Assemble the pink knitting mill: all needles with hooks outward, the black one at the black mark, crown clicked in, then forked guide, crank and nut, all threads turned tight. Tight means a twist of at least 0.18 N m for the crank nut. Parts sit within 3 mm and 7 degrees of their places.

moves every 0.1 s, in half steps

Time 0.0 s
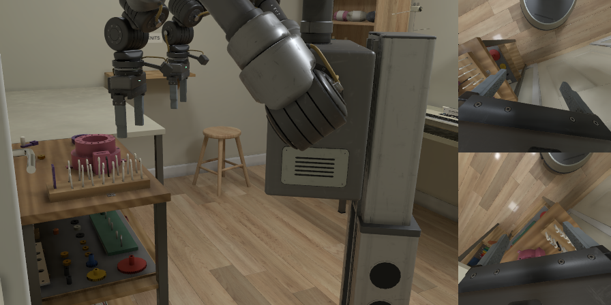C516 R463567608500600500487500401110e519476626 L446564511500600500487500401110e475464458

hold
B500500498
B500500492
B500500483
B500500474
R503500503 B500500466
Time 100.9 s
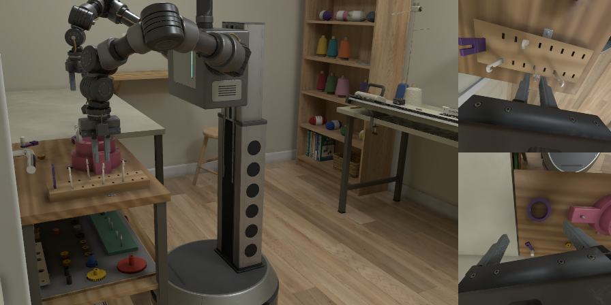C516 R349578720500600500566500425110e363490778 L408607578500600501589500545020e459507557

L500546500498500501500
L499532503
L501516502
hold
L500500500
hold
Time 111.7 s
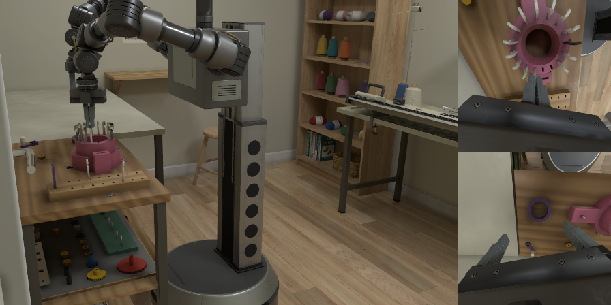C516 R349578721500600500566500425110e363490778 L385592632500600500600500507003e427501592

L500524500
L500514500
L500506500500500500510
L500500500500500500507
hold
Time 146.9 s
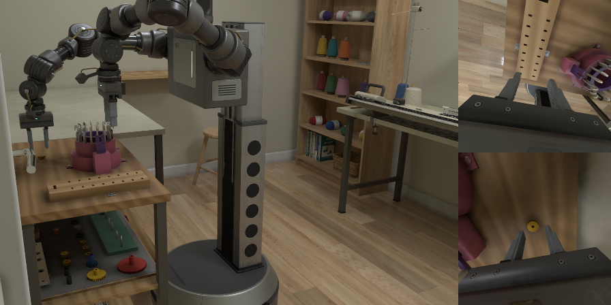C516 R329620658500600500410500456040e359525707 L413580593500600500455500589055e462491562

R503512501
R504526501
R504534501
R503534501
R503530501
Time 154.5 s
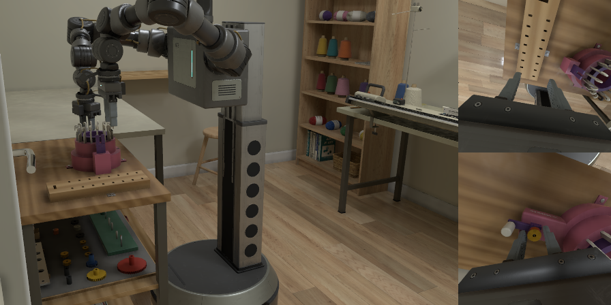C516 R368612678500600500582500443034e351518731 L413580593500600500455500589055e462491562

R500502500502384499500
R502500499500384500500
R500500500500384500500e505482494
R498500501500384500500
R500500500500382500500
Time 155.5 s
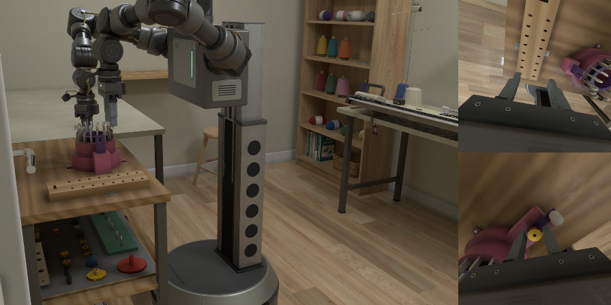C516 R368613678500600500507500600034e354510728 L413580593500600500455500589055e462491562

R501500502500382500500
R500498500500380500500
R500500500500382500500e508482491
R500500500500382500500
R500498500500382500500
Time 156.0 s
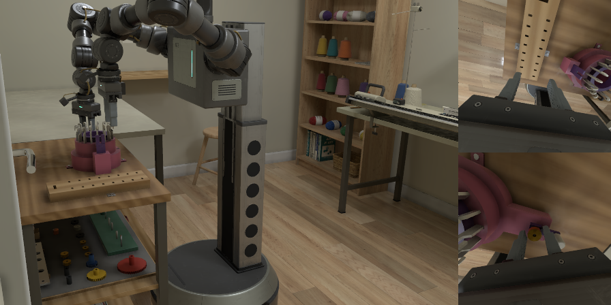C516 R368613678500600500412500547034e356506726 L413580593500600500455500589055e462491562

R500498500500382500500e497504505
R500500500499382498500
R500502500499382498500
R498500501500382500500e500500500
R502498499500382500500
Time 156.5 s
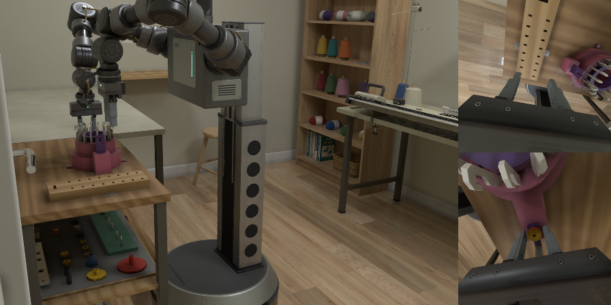C516 R368613678500600500416500445034e356506726 L413580593500600500455500589055e462491562

R502498499500384500500
R500500500500382500500
R500500500500384500485
R501500502500420500500
R500498500500466500500
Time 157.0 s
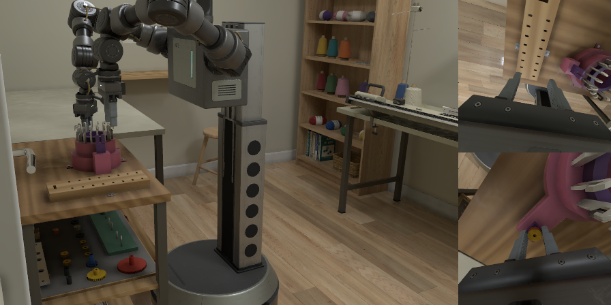C516 R368612678500600500496500400024e357503725 L413580593500600500455500589055e462491562

hold
R500500500500502500500
R500500500500538500492
R500500500500584500500
R500500500500612500500e492514509
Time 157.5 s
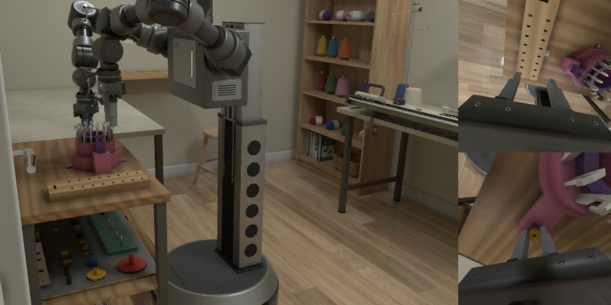C516 R368612678500600500482500402024e356505725 L413580593500600500455500589055e462491562

R500500500500618500500
R501500502500618500500
R501500502500618500500e494514508
R501500502500618500500
R501500502500618500500
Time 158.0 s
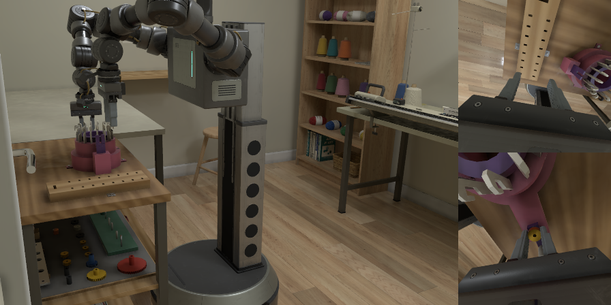C516 R368613678500600500402500478024e354509727 L413580593500600500455500589055e463491562

R501500502500594500500
R501500502500562500500
R501500502500544500500
R501500502500540500500e500500500
R501500502500538500500
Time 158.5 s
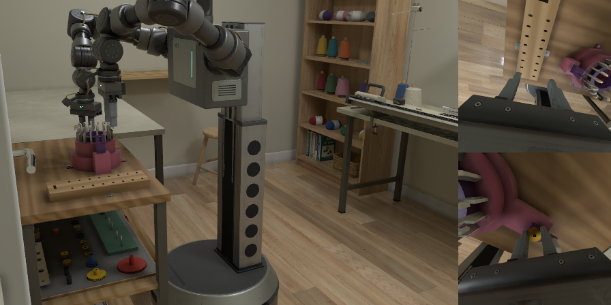C516 R368613678500600500407500537024e353511729 L413580593500600500455500589055e463491562

R501500502500540500500
R503500501500564500500
R503500501500594500500
R503500501500614500500
R503500501500616500500e497512503
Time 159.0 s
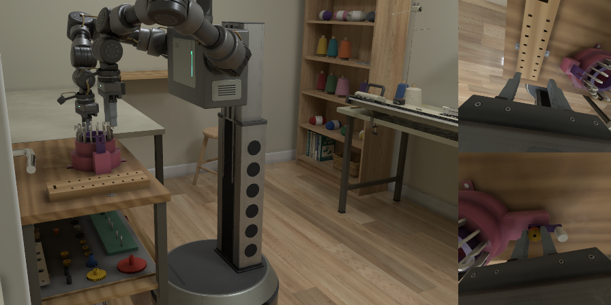C516 R368613678500600500442500581024e352514730 L413580593500600500455500589055e462491562

R503500501500594500500
R503500501500564500500
R503500501500544500500
R503500501500540500500
R503500501500538500500
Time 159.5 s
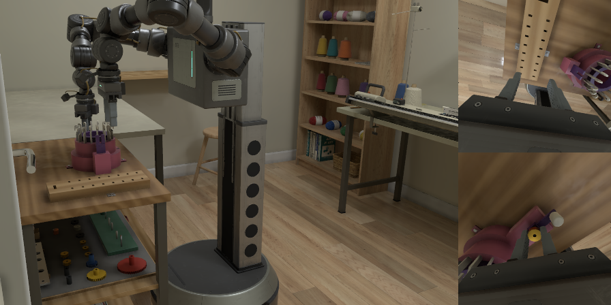C516 R368613678500600500509500600024e352516730 L413580593500600500455500589055e462491562

R503500501500540500500
R503500501500564500500
R502500499500594500500e498510501
R502500499500612500500
R502500499500618500500e500500500
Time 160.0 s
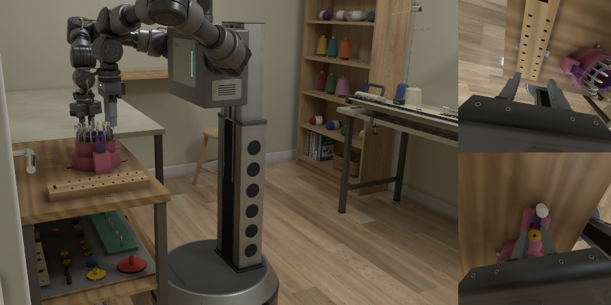C516 R368613678500600500561500579024e351519731 L413580593500600500455500589055e462491562

R502500499500620500500e503488497
R502500499500618500500
R502500499500594500500
R502500499500564500500
R502500499500544500500
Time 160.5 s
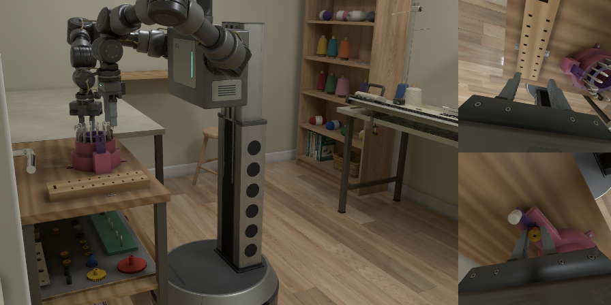C516 R368613679500600500600500493024e351519731 L413580593500600500455500589055e463491562

R502500499500540500500
R500500500500538500500e500498500
R500500500500540500500
R500500500501564502500e499502498
R500500500500592500500e503492495
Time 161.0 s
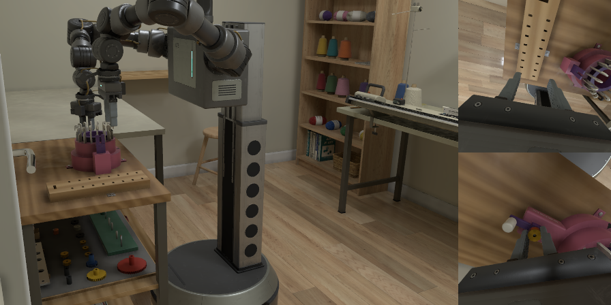C516 R368613678500600500588500452024e351520732 L413580593500600500455500589055e462491562

R500500500500576500500
hold
R500500500500508500500
hold
hold
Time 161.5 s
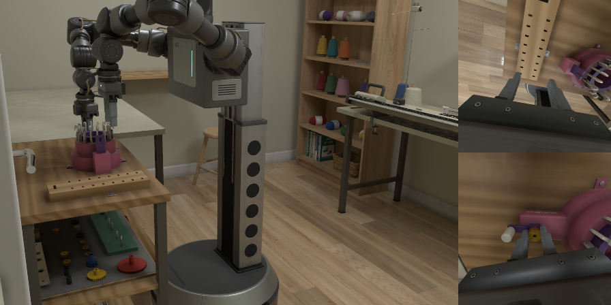C516 R368613678500600500567500426024e351519731 L413580593500600500455500589055e462491562

R500500500500498500510
hold
hold
hold
hold
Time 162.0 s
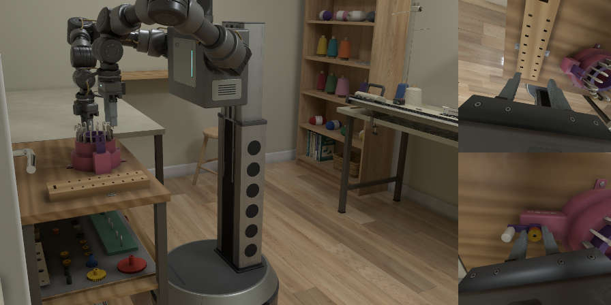C516 R368613678500600500567500426034e351519731 L413580593500600500455500589055e462491562

hold
R500500500500498500500
R500500500500462500500
R500500500500418500500e505484494
R500500500500392500500
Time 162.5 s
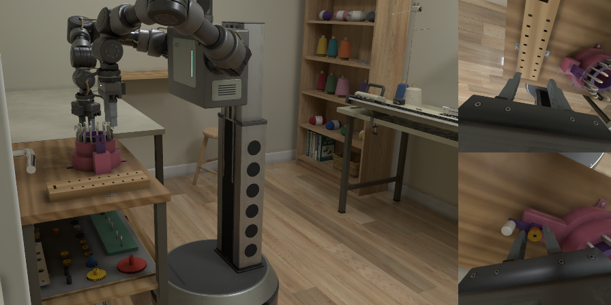C516 R368613678500600500590500456034e351517731 L413580593500600500455500589055e462491562

R502500499500382500500
R500498500500382500500e505482494
R500500500500382500500
R501500502500382500500
R500500500500380500500e506482492
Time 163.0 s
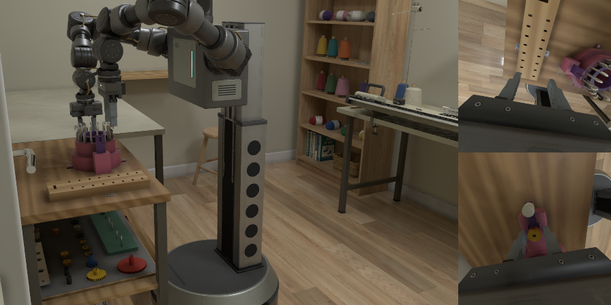C516 R368613678500600500582500557034e353514729 L413580593500600500455500589055e462491562

R500498500500382500500
R502498499500382500500
R502500499500384500500e506486492
R500500500500382500500
R499500503500382500500e506482494
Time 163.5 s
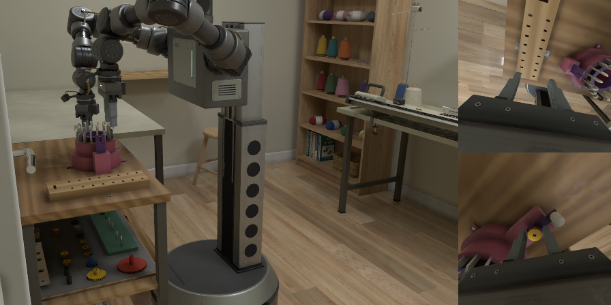C516 R368613678500600500491500600034e354509727 L413580593500600500455500589055e462491562

R501500502500382500500
R500500500500382500500
R500500500500384500500e508482491
R499498498500382500500e503490497
R500498500500384500500
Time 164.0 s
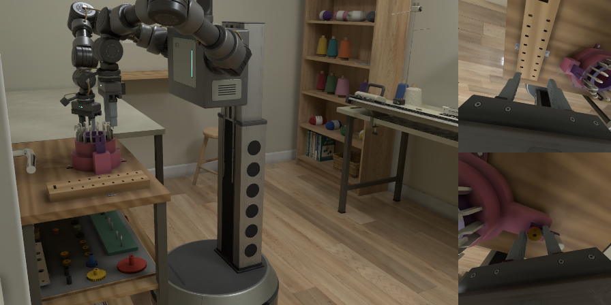C516 R368613678500600500409499541034e356505725 L413580593500600500455500589055e462491562

R500500500499382498500
R501500502500382500500
R500500500500382500500e495510506
R500500500500384500500
R498500501500382500500
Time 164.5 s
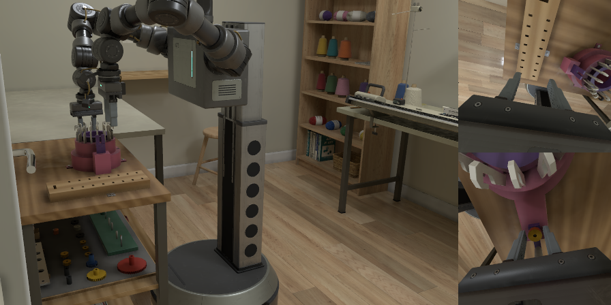C516 R368613678500600500413500450034e355506726 L413580593500600500455500589055e462491562

R501500502500380500500e499502503
R502500499500382500500
R500500500500386500485
R498498501500420500500
hold
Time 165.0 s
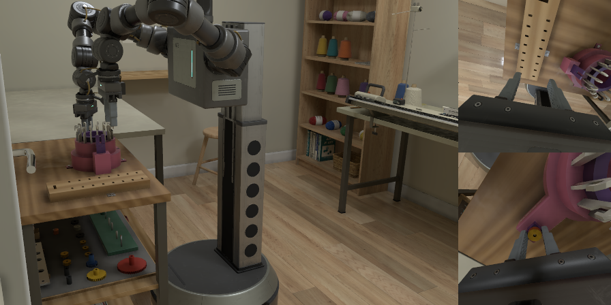C516 R368613678500600500494500400024e356505726 L413580593500600500455500589055e462491562

R500500500500494500500
R500500500500502500500
R500500500500538500500
R500500500500584500492
R500500500500612500500
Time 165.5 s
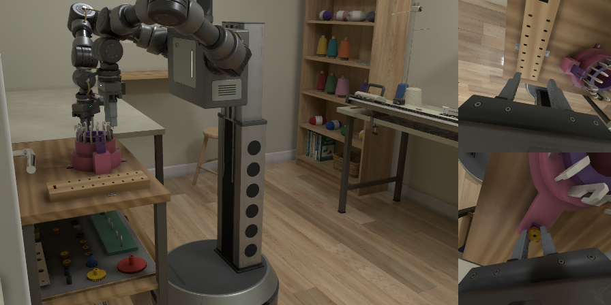C516 R368613678500600500458500409024e355506726 L413580593500600500455500589055e462491562

R501500502500618500500
R501500502500618500500e495516504
R501500502500618500500
R501502502500618500500
R501502502500618500500
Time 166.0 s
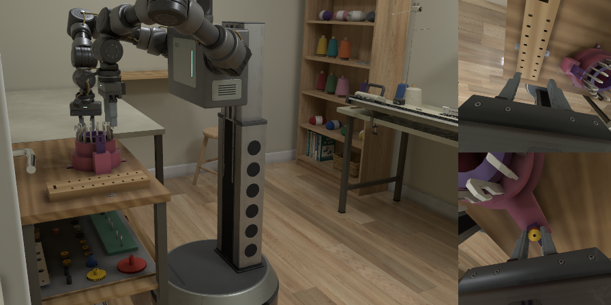C516 R368613678500600500400500492024e353511728 L413580593500600500455500589055e462491562

R501502502500618500500e495514506
R501502502500618500500
R501502502500618500500
R503502501500618500500
R503502501500618500500e497510503
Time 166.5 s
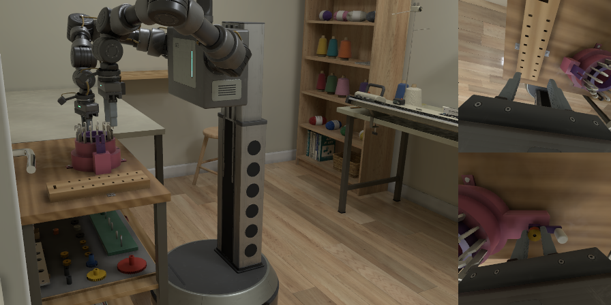C516 R368613678500600500436500577024e352515730 L413580593500600500455500589055e462491562

R503502501500616500500
R503502501500618500500
R503502501500618500500
R503502501500618500500
R502502499500616500500e497510503
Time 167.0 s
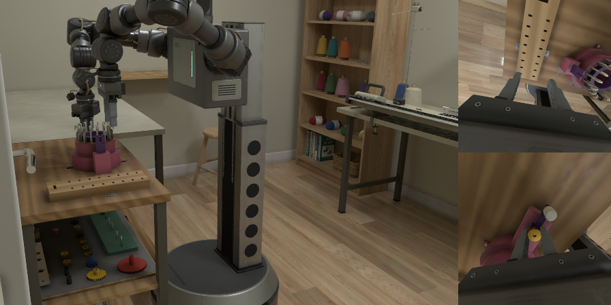C516 R368613678500600500545500589024e351519731 L413580593500600500455500589055e462491562

R502502499500618500500e501490497
R502502499500618500500
R502502499500618500500e499504503
R502502499500616500500 L500500500
R502502499500618500500e501494497
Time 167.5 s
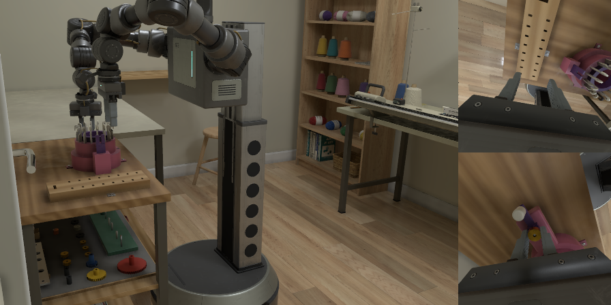C516 R368613678500600500600500505024e351519731 L413580593500600500455500589055e462491562

R502502499500618500500e503492495
R500502500501618502500
R500502500500616500500
R500502500500582500500e499508503
R500502500500536500500
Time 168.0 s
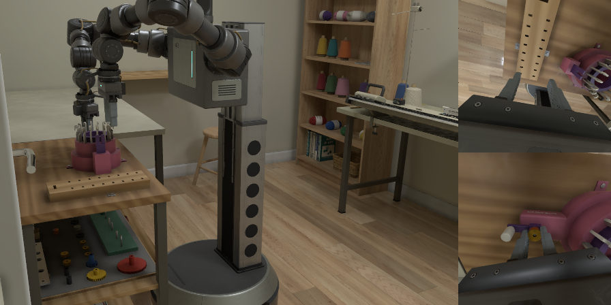C516 R368613678500600500567500426024e351520731 L413580593500600500455500589055e462491562

hold
hold
R500502500500498500510
hold
hold
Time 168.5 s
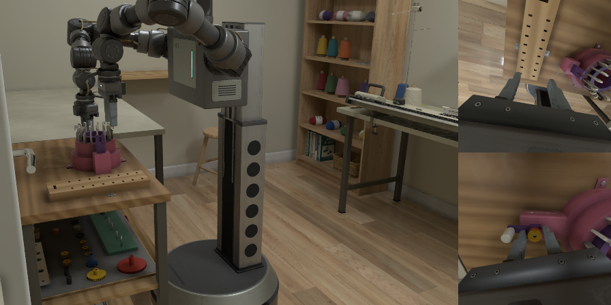C516 R368613678500600500567500426034e351520731 L413580593500600500455500589055e463491562

hold
R500498500500498500500
R500498500500462500500
R500498500500416500500
R502500499500390500500
R502500499500382500500e503484495
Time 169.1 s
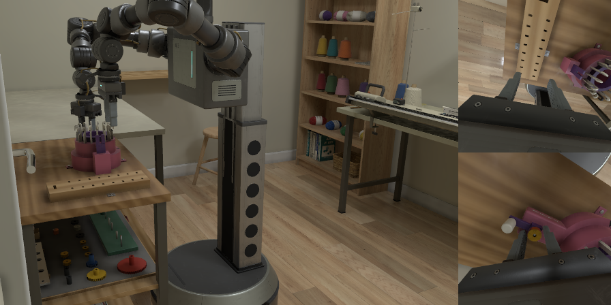C516 R368613678500600500594500466034e351519731 L413580593500600500455500589055e463491562

R501500502500384500500
R500500500500384500500e505480494
R500500500500382500500
R500498500500382500500
R501500502500380500500e505484494
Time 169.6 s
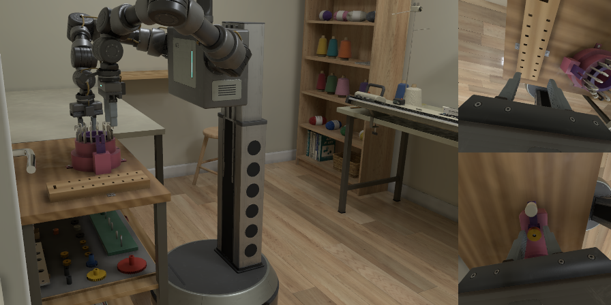C516 R368613678500600500576500565034e352514729 L413580593500600500455500589055e462491562

R500500500500382500500
R500500500500384500500
R500500500500382500500e506482494
R500500500500382500500
R500498500500382500500
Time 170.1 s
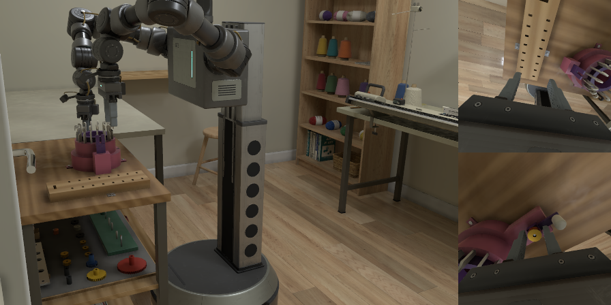C516 R368613678500600500491500600034e354510727 L413580593500600500455500589055e462491562

R500498500500384500500e506486492
R500500500500384500500
R500500500500384500500e508482491
R501500502500382500500
R500498500500382500500e501496502
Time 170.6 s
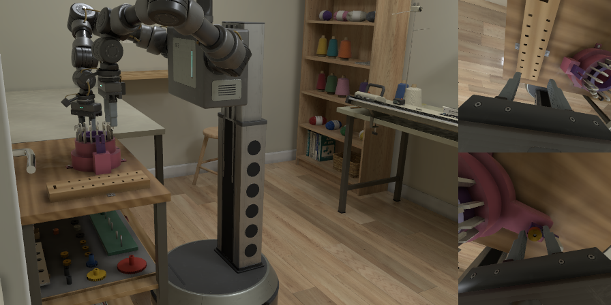C516 R368613678500600500409500542034e356506726 L413580593500600500455500589055e462491562

R500500500500382500500
R500502500500384500500
R500500500500384500500e501498497
R500498500500382500500e497504505
R500500500500382500500
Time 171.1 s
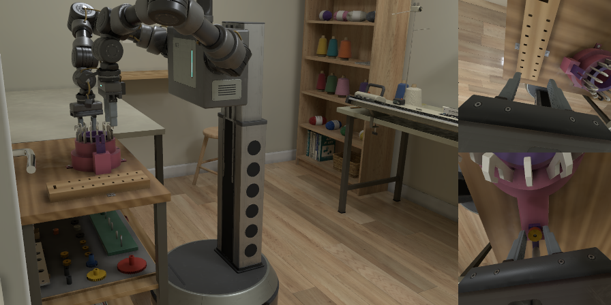C516 R368613678500600500426500433034e355506726 L413580593500600500455500589055e462491562

R500500500500382500500
R500500500502386499485
R500500500502422499500
R500500500500464500500
hold
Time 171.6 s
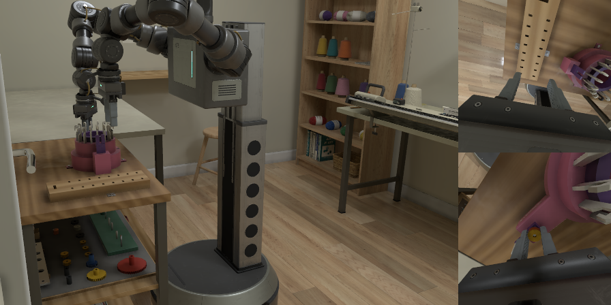C516 R368613678500600500494500400024e356504725 L413580593500600500455500589055e462491562

R500498500500502500500
R500498500500538500492
R500498500500584500500
R500500500500612500500e492514509
R500500500500618500500
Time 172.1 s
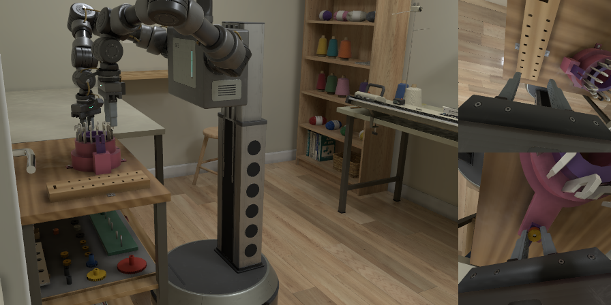C516 R368613678500600500448500414024e355506726 L413580593500600500455500589055e462491562

R500500500500618500500
R501500502500618500500e493514511
R501500502498616501500
R501500502500618500500
R501500502500620500500
